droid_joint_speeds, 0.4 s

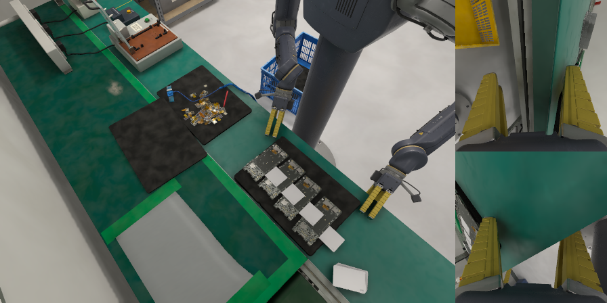R joints -15 16 -51 125 145 78 85, 272 25 710, 50 37 -78, -63 -47 -62, 110. L joints -53 18 11 117 -22 -18 -30, 214 456 697, 80 23 -55, 53 15 83, 110. Camera 696 434 1608, -22 -43 -88, -84 54 -6

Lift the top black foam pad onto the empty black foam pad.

[0.00, 0.00, 0.01, -0.03, 0.02, -0.03, 0.01, 0.00, 0.02, -0.01, -0.01, -0.03, -0.02, 0.02, 0.00, 0.00]
